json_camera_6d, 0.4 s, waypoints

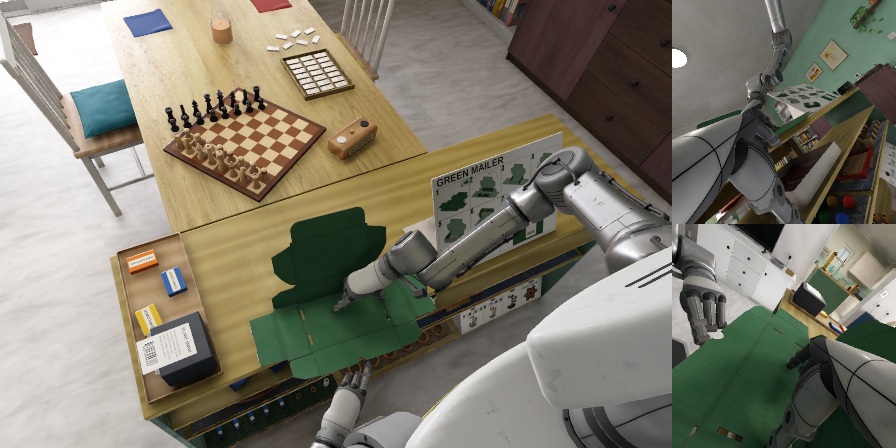R 59 206 1103, -7 57 82, -97 16 -19, 75, tips 9 -11 132, 17 113 134, 6 47 81, -11 43 72. L 60 392 1064, 25 -16 95, -30 92 23, 73, tips 9 10 133, 16 -111 135, 6 -47 80, -11 -43 71. Base. Camera 1779, 6 -57 -82
{"right": {"position": [0.059, 0.206, 1.103], "rotation": [0.237, 0.804, -0.545, -0.969, 0.158, -0.188], "gripper": 0.075, "thumb": [0.009, -0.011, 0.132], "index": [0.017, 0.113, 0.134], "middle": [0.006, 0.047, 0.081], "ring": [-0.011, 0.043, 0.072]}, "left": {"position": [0.060, 0.392, 1.064], "rotation": [0.919, 0.348, -0.185, -0.303, 0.924, 0.235], "gripper": 0.073, "thumb": [0.009, 0.010, 0.133], "index": [0.016, -0.111, 0.135], "middle": [0.006, -0.047, 0.080], "ring": [-0.011, -0.043, 0.071]}, "base": [0.000, 0.000, 0.000]}

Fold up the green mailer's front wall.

{"right": {"position": [0.059, 0.210, 1.108], "rotation": [0.238, 0.803, -0.547, -0.968, 0.150, -0.201], "gripper": 0.060, "thumb": [0.010, -0.006, 0.134], "index": [0.017, 0.114, 0.134], "middle": [0.006, 0.047, 0.081], "ring": [-0.010, 0.043, 0.072]}, "left": {"position": [0.059, 0.358, 1.033], "rotation": [0.919, 0.347, -0.186, -0.305, 0.926, 0.220], "gripper": 0.072, "thumb": [0.008, 0.010, 0.133], "index": [0.016, -0.112, 0.135], "middle": [0.006, -0.047, 0.080], "ring": [-0.010, -0.043, 0.072]}, "base": [0.000, 0.000, 0.000]}
